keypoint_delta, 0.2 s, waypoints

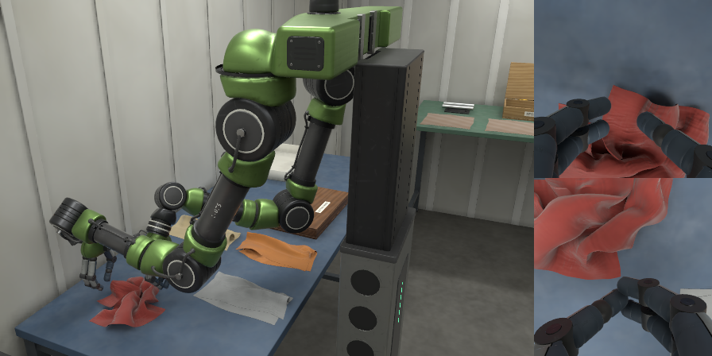R -289 749 1111, 1 100 1, 48 -2 88, 0, tips 0 -4 145, 12 4 146, -12 5 146. L -460 762 1146, -1 100 -1, 39 1 92, 23, tips 0 21 146, 12 -19 147, -12 -19 147. Base. Camera 1690, 0 38 93, 100 1 0

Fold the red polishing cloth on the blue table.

R493513490497499496501499504t500512494i500489495m500491496 L503511500496500491503500508t500495500i500506500m500506500 B500500500
